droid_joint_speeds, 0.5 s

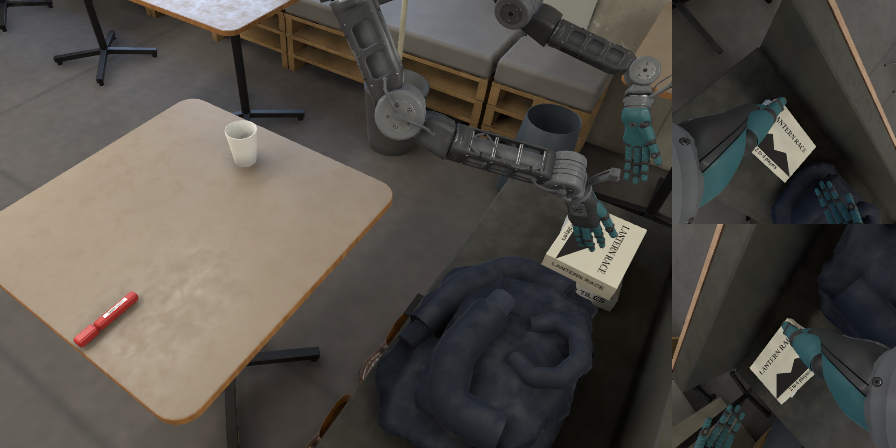R joints 29 8 -32 58 49 -50 95, 628 -21 675, 18 93 -32, 35 -36 -86, 28, tips 55 104 74, 26 140 101, 5 154 102, -17 145 97. L joints 31 11 -8 49 53 -65 66, 645 167 683, 9 -95 -31, -40 -32 86, 28, tips 56 -104 74, 26 -140 101, 4 -154 102, -18 -145 97. Torso joints 304. Base. Camera 624 -1078 1507, -40 56 -72, 82 58 0

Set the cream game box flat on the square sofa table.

[0.00, 0.01, 0.00, 0.01, 0.00, 0.00, 0.01, 0.70, 0.000, 0.000, 0.000, 0.000, 0.000, 0.000, 0.000, 0.000, 0.000, 0.000, 0.000, 0.000, 0.00, 0.00, 0.00, 0.01, 0.00, 0.00, 0.00, 0.71, 0.000, 0.000, 0.000, 0.000, 0.000, 0.000, 0.000, 0.000, 0.000, 0.000, 0.000, 0.000, -0.089, 0.000, 0.000, 0.000]
